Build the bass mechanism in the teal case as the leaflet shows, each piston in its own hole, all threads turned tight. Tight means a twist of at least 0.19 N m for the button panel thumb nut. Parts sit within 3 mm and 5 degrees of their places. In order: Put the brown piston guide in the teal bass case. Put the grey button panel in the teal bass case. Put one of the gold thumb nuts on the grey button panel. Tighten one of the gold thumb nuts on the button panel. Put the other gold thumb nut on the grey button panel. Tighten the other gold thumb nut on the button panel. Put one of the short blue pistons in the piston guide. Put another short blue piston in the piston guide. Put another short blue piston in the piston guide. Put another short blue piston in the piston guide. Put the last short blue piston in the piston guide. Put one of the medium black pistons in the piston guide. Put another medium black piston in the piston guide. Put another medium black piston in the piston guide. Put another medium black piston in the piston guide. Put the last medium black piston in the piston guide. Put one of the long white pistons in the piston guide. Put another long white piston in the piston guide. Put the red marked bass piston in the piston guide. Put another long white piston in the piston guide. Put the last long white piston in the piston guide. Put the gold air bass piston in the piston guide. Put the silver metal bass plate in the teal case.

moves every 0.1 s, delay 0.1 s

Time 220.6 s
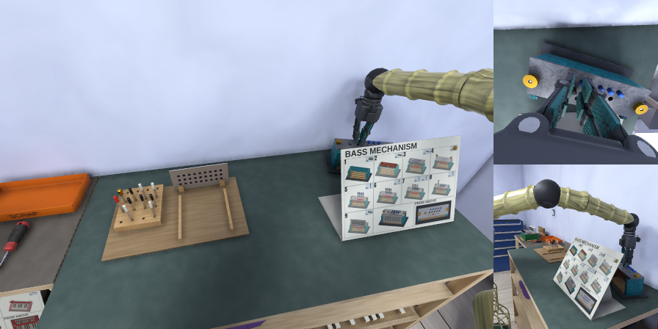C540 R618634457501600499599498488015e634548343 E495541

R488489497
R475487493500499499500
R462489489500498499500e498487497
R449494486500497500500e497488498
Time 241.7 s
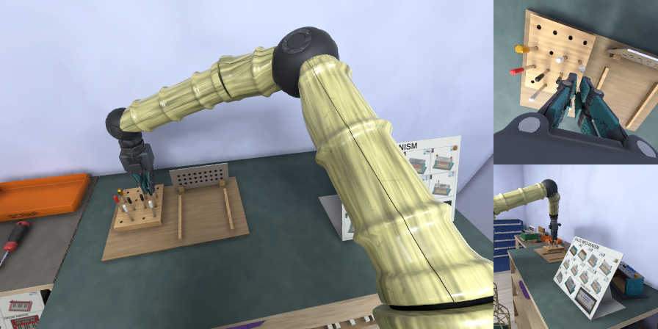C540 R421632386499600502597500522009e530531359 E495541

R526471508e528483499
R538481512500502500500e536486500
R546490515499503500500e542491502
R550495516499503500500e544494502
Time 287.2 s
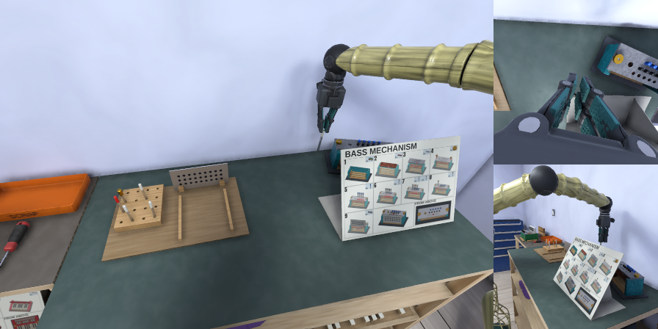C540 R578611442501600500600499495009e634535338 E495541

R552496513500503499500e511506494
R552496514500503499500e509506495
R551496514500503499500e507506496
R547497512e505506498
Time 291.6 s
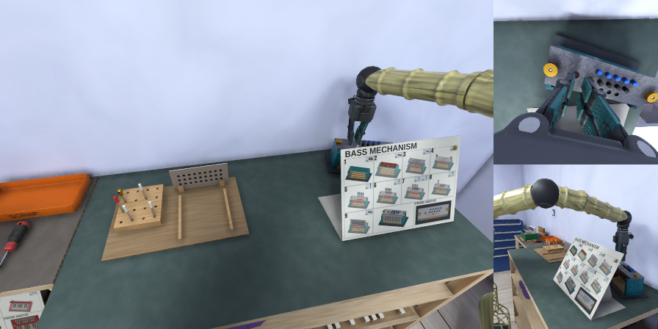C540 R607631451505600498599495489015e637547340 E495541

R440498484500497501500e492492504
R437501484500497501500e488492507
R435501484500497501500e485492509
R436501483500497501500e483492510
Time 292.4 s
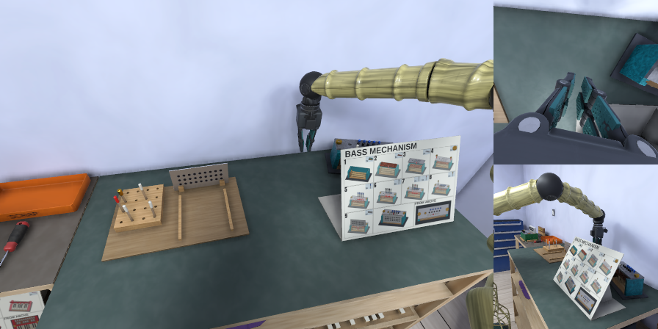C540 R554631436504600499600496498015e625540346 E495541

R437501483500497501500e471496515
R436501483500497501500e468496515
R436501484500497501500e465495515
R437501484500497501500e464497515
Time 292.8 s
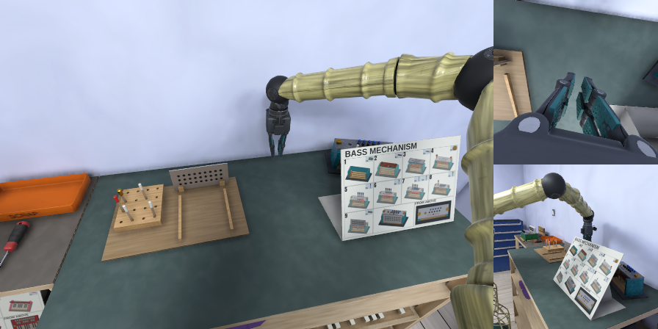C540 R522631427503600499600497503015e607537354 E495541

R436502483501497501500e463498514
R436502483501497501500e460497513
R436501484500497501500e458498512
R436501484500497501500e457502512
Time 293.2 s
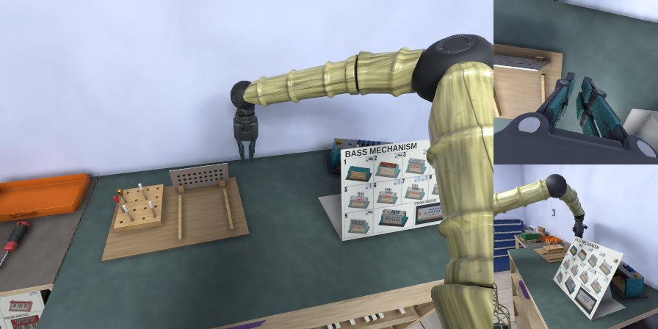C540 R494632420502600500600498508015e589536360 E495541

R436502483500497501500e456502510
R437501483501497501500e454501508
R437501484501497501500e453503507
R436501483501497501500e451505506
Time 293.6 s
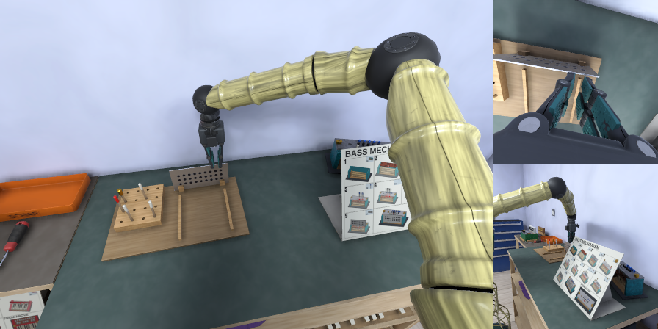C540 R466633412501600501599498512015e568537364 E495541

R436502483501497501500e450504503
R437502483501496502500e449504501
R437501483e450506499
R437500484500497501500e449509497
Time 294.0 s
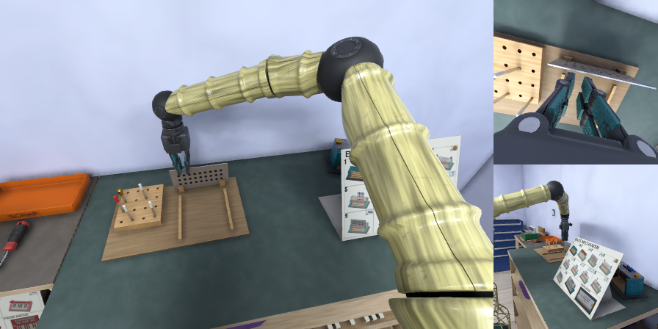C540 R442634405500600501599500517015e551538365 E495541

R438501484500497501500e447510495
R444502485501497501500e452510494
R453501487e460509493
R468500491501498501500e472508495
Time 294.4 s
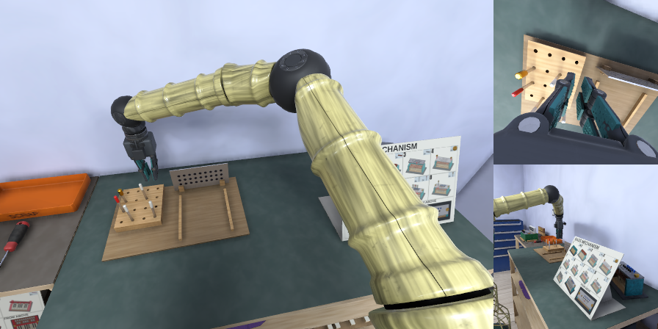C540 R416635398500600501598500521015e528543362 E495541

R481500495
R492500498
hold
hold
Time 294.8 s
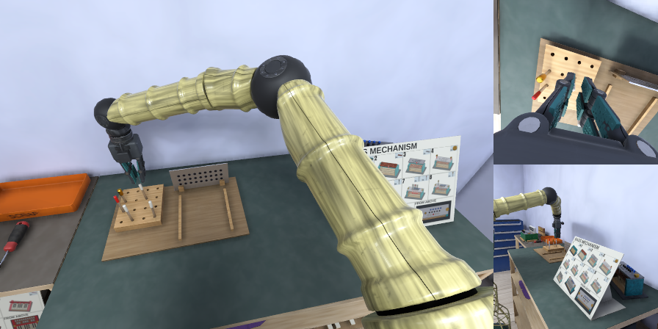C540 R409635396499600502598500522015e519545360 E495541

hold
hold
R501500500
R501500501
R501500501
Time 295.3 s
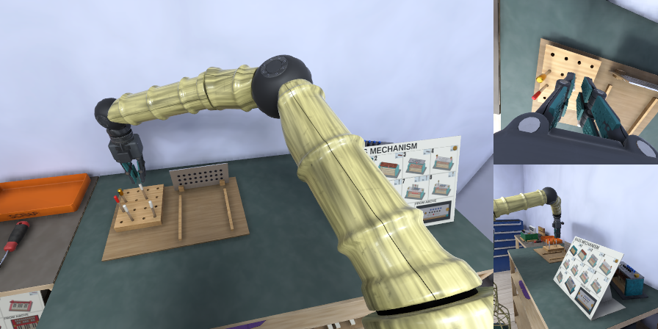C540 R409635396499600502598501522015e520545360 E495541

hold
hold
hold
R499502499
R498505499
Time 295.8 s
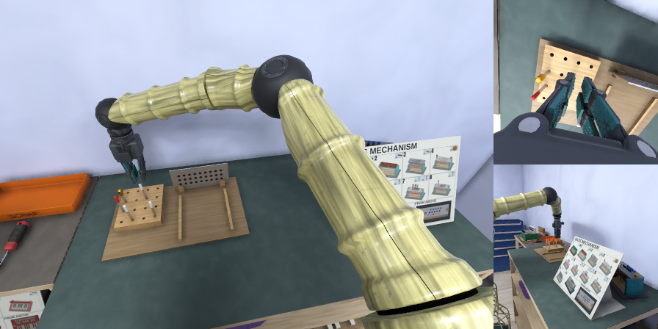C540 R409635396499600502598501522015e520545360 E495541

R498509499
R498510500
R498509500
R499506500
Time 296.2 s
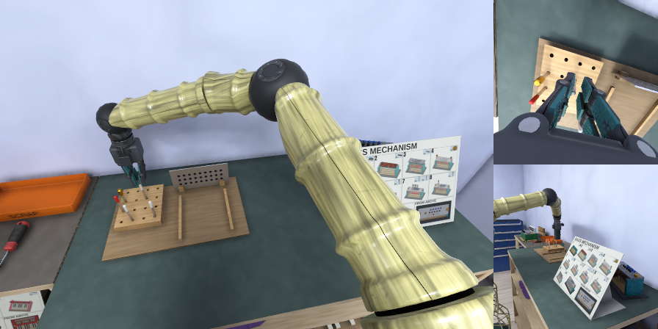C540 R408639396499600502598500522015e518547360 E495541

R500504499
hold
R500500500
R500499500500500500493
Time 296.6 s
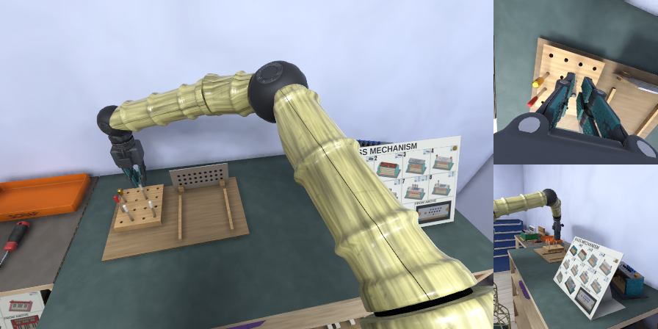C540 R408640396499600502598501522015e518547360 E495541

hold
hold
R500500500
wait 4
R500494500
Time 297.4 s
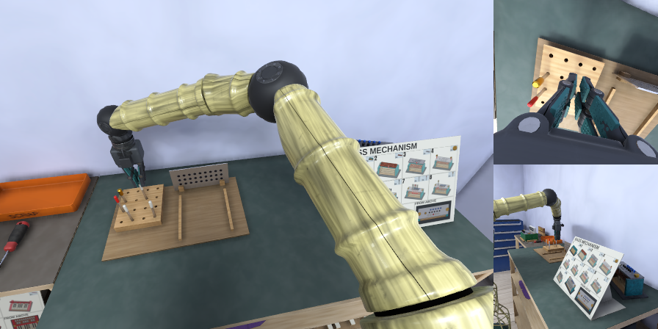C540 R408640396499600502598500522009e518547360 E495541

R500486500
R502474500e506488499
R505465501e511485499
R515465504500501500500
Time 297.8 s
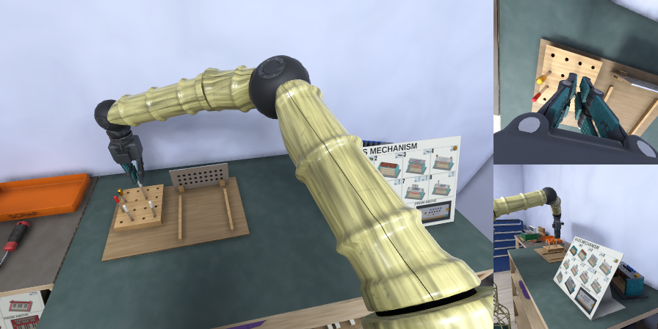C540 R408634396499600502598501522009e519544360 E495541

R527471507
R539481510500502500500e537484504
R548490512e545489506
R552495513499502500500e547491505
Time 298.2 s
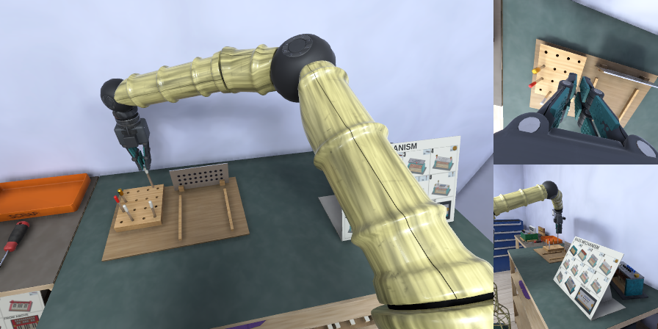C540 R422621400499600503598501520009e536535362 E495541

R552496513499503500500e546492503
R551497513500503500500e545493501
R551496513500502500500e545494500
R552496512499502500500e544495499
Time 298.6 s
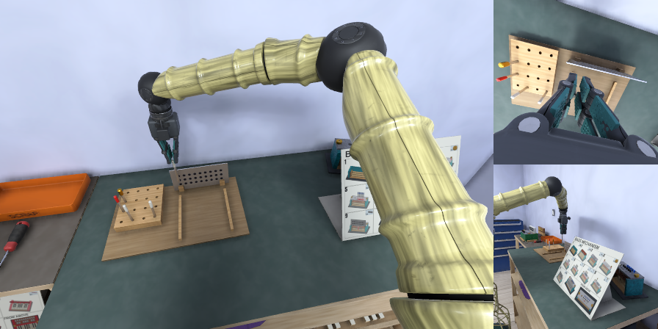C540 R445619406498600503599502516009e556531362 E495541

R553497513499503499500e543496497
R552497513500503499500e542497495
R551497513500502500500e542497494
R551496512500502500500e541498493
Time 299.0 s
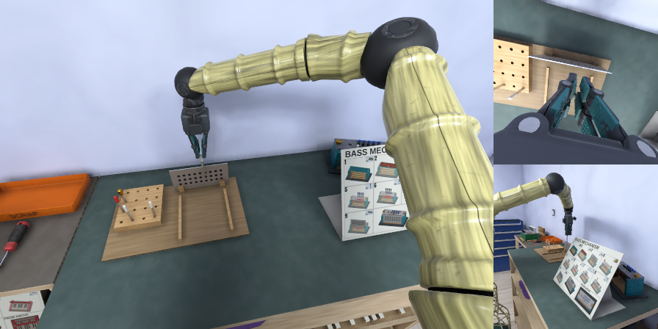C540 R468618411498600503599502512009e576529361 E495541

R552496512500502500500e540499492
R552497512500503500500e539500491
R551497513e537500490
R551497512499502499500e535501489
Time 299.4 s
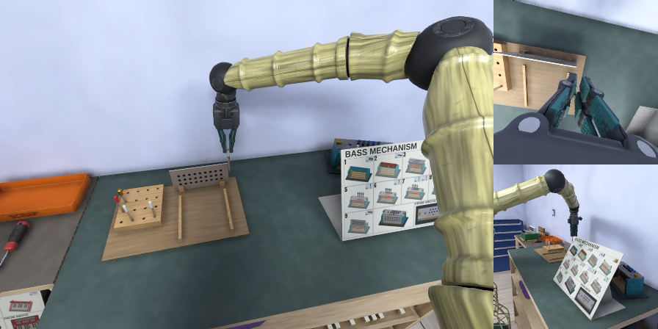C540 R490617417497600503600502509009e594530357 E495541

R551496513500503499500e535502488
R551496513500503500500e535503487
R552496512500502500500e534503486
R552496512500502500500e532503486
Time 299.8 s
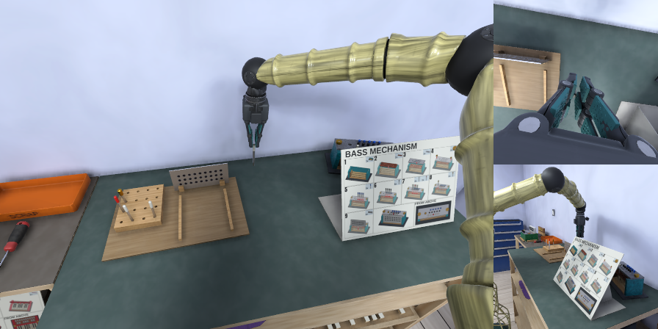C540 R510615423497600503600502506009e606530353 E495541

R551497512500503500500e530504486
R551497513e529505486
R551496513500502499500e527505486
R551496512500503499500e525505486
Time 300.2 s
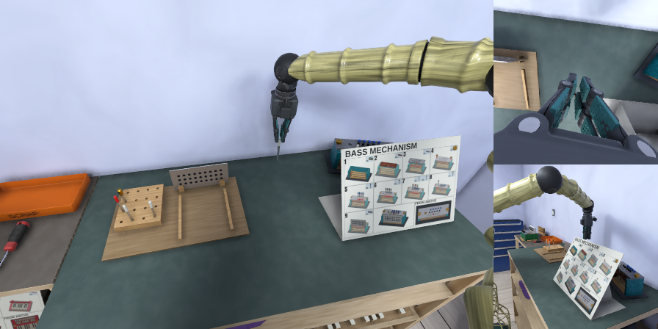C540 R533614429497600503600503502009e620532347 E495541

R550497512500503500500e524505486
R550496512500502500500e522505487
R551496512500502500500e521506487
R551497512500502500500e519507488
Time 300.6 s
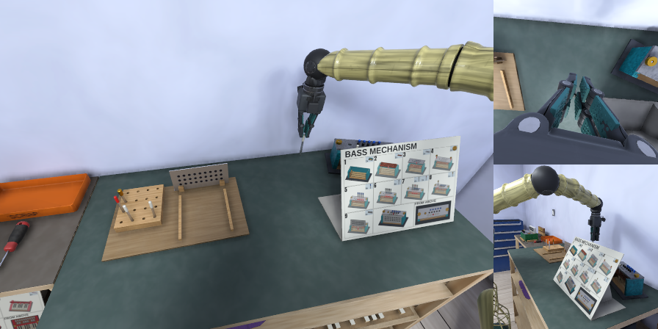C540 R559612435497600503600503498009e633536339 E495541

R551497513500503500500e517506488
R551496512e515506490
R551496512500502499500e514506490
R550496512501503499500e512506492
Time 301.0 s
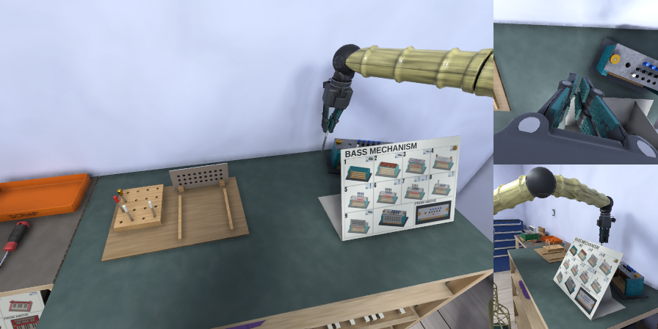C540 R582610441496600503600504495009e640539335 E495541

R550497512501503500500e511506493
R550497512500502500500e508506495
R550496512500502499500e506506496
R546496511500502499500e505507497
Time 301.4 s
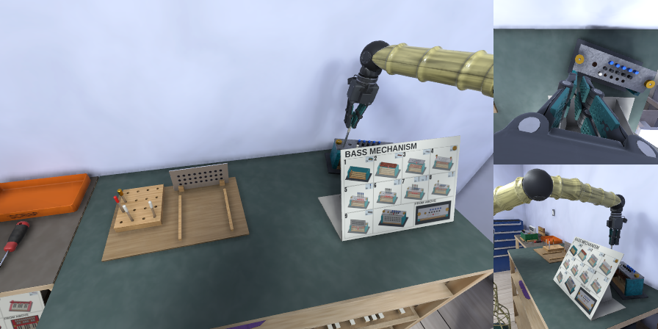C540 R601609447496600503600504491009e644541332 E495541

R540496510501502500500
R528497507
R516498504500501499500
R506499502
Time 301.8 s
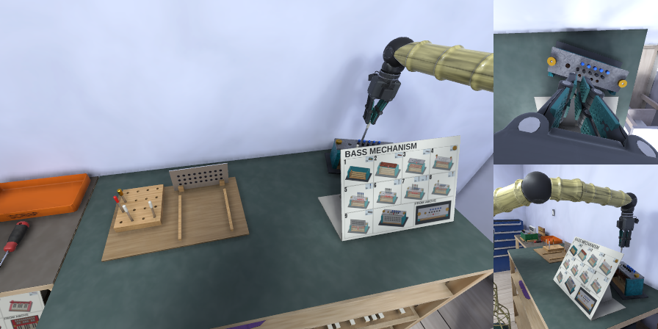C540 R619608451496600504599505489009e645543332 E495541

hold
hold
R499499499
hold
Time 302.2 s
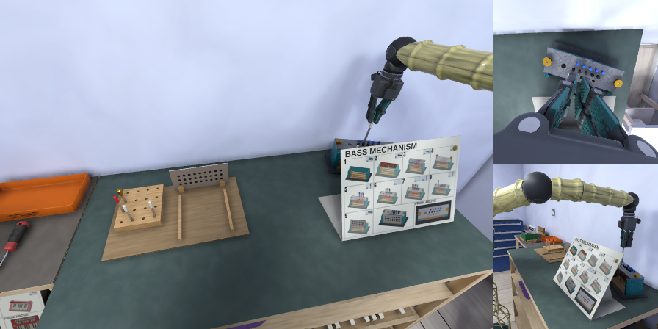C540 R621608452497600504599504488009e645543332 E495541

hold
R498499499
hold
R498499499
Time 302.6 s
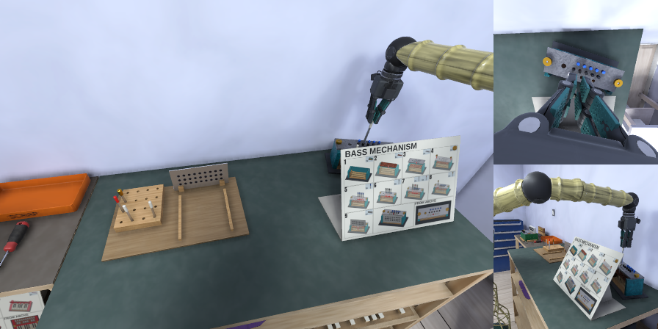C540 R621608452497600504599504488009e645543332 E495541

hold
hold
hold
R499503500
R499508500
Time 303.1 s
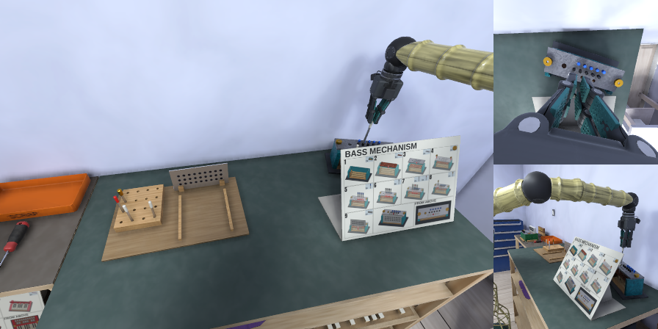C540 R620608452497600504599504488009e645543332 E495541

R500515500
R500520500500500499500
R499524500
R499525500e502512502
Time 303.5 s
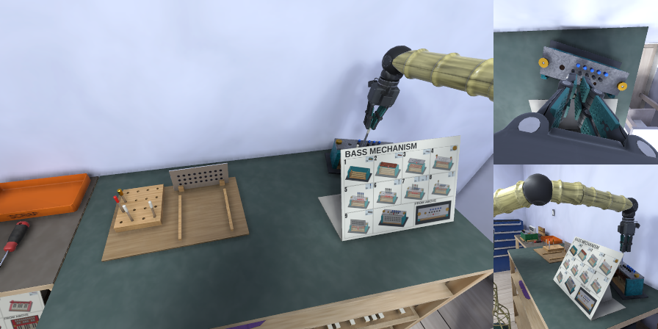C540 R620617452498600503599503488009e645546333 E495541

R499525499e503513501
R500524499e502512502
R500524499e500509503
R499522500e500508502
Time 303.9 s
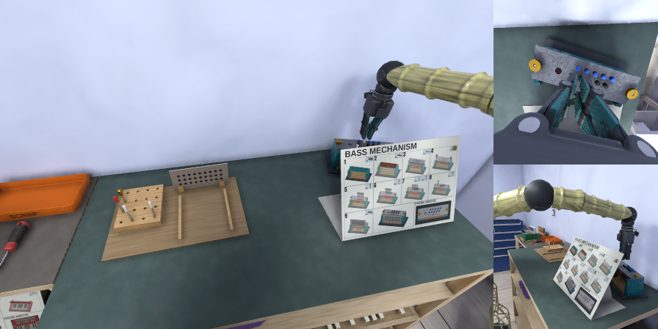C540 R620629452498600503599503488009e645551334 E495541

R498517500
R499511499
R500504499
R500501499500500500506
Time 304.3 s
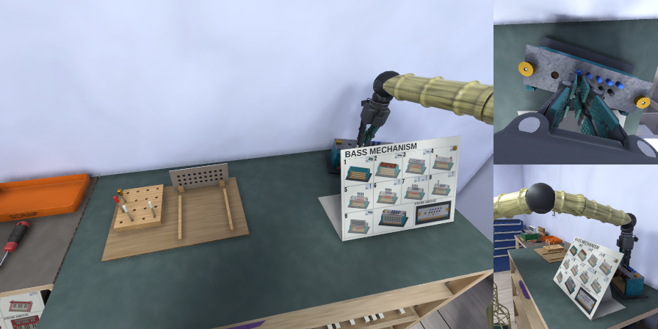C540 R620634452498600504599503488009e645553335 E495541

hold
R499499500
hold
hold
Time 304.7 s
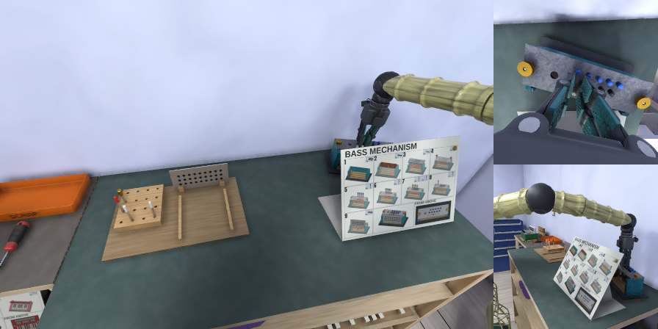C540 R620634452497600503599503488015e645553335 E495541

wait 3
R495494498
R488489496
R475487493500499500500
R463488489e499492499
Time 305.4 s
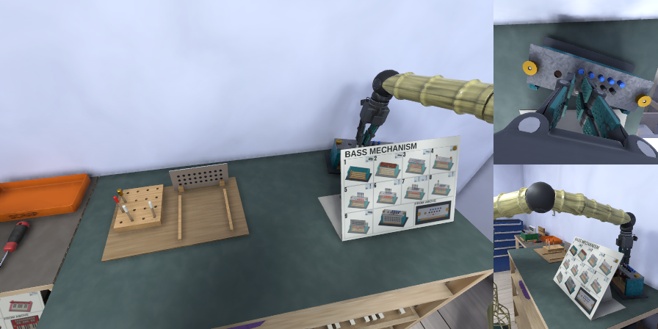C540 R617632451497600504599503488015e645550334 E495541

R450493486500498499500e497492500
R442499483500497499500e493491504
R437501482500497500500e490490506
R438501482499497500500e488492508
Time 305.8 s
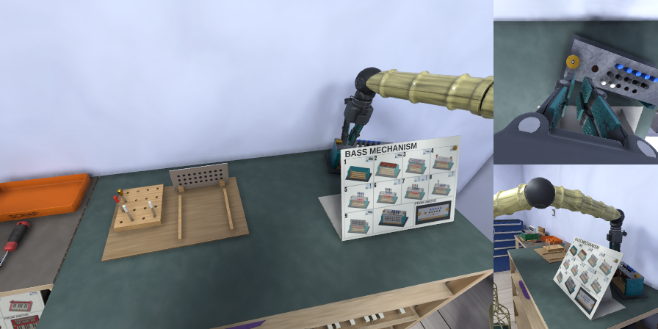C540 R598629445498600504600502491015e644547335 E495541

R438500482e486494510
R438501482500498501500
R438501482500497501500
R437500482499497500500e477492515
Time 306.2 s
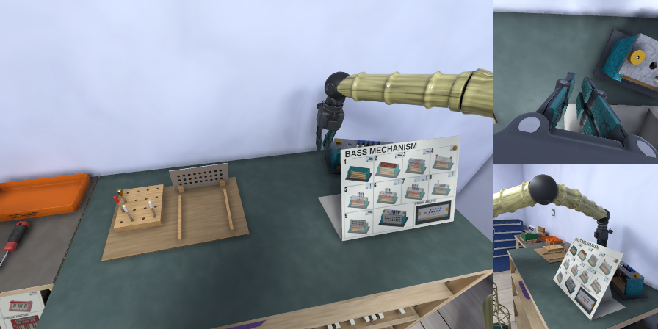C540 R567630436498600504600502495015e635542340 E495541

R437501482499497500500e475496517
R438502482500497500500e474494516
R439502481500497500500e471492516
R439501482500497501500e468493517
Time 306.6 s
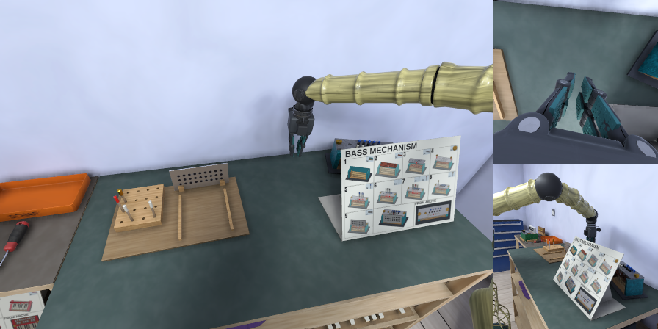C540 R540631427499600503600501500015e622539347 E495541

R437500482500498501500e466495517
R437500482500498500500e463494517
R438501482500497500500e461496517
R438501482500497500500e460497516
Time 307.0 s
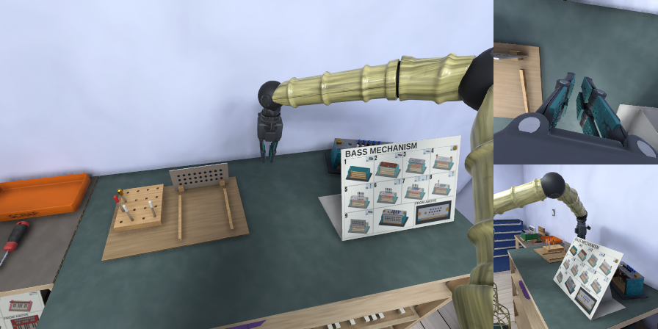C540 R516631420499600503600501503015e610537353 E495541

R438501482500497501500e458498515
R438501482500497501500e455498514
R438502482500498500500e454500513
R438501482500498500500e452500511
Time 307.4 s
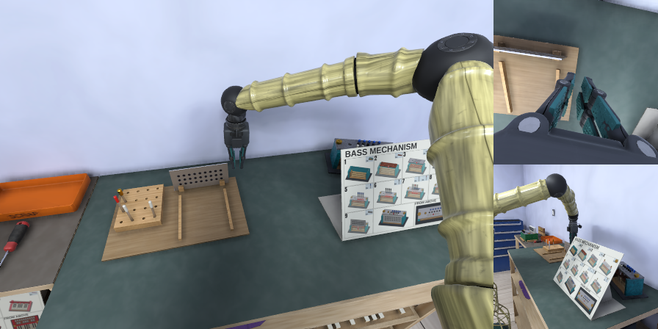C540 R486632410499600503600501508015e586535361 E495541

R438501481500497500500e451500509
R439501481500497501500e450502508
R439501482500497501500e450503506
R438501482500497500500e448505504
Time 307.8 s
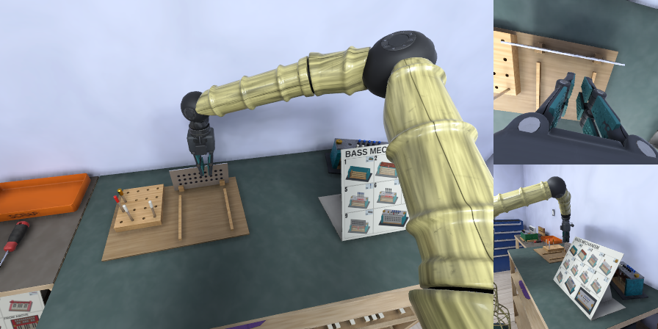C540 R462633403499600503599501512015e569536364 E495541

R438502481500497500500e447505501
R438502481500497501500e447506499
R439501482e448508497
R439501482501498500500e446511495
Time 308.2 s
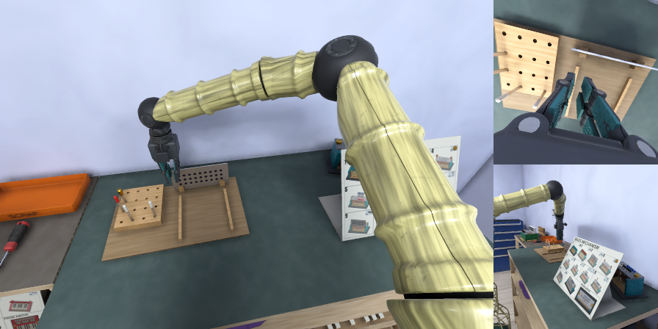C540 R432634393499600502599501516015e539539364 E495541

R439501482500497500500e445511492
R440501482500497501500e447511490
R446501484501497501500e452511489
R454501486e459510488
